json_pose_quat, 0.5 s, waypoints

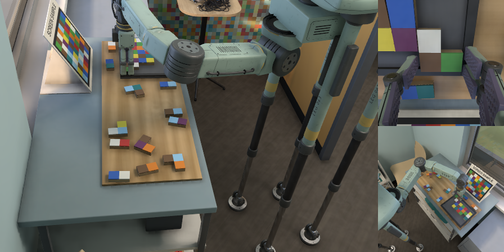R 641 -282 43, 0 0 -100, 21 98 0, 62. Base. Camera 943 936 879, -32 -68 -66, -93 35 9
{"arm": {"position": [0.641, -0.282, 0.043], "rotation": [0.001, -0.104, -0.995, -0.001], "gripper": 0.062}, "base": [0.000, 0.000, 0.000]}

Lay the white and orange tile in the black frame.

{"arm": {"position": [0.643, -0.303, 0.065], "rotation": [0.000, -0.105, -0.995, -0.001]}}
